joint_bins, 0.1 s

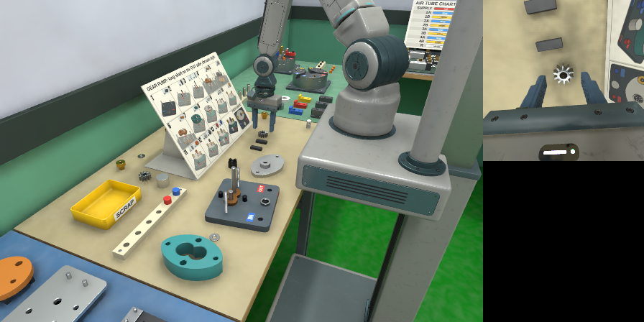R joints 36 42 9 129 -34 11 -82, 393 -178 39, 1 0 -100, 100 -7 1, 54. Torso joints 614. Base. Camera 33 831 550, 34 -78 -52, -92 -40 0

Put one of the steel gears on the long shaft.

126 130 126 128 127 126 129 125 128 128 128 128
